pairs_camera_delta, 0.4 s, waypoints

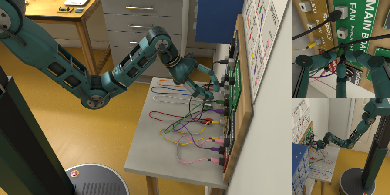R 210 -16 804, 79 62 0, 13 -16 -98, 21, tips 0 -19 153, 16 9 153, -16 9 153. Camera 746, -6 -72 -69

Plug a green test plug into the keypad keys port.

position x=-72 y=-14 z=+26 rotation rx=-0.1 ry=+0.1 rz=+0.1 grip=+3 thumb thumb_x=+0 thumb_y=-1 thumb_z=+0 index index_x=+2 index_y=+1 index_z=+0 middle middle_x=-1 middle_y=+0 middle_z=+0
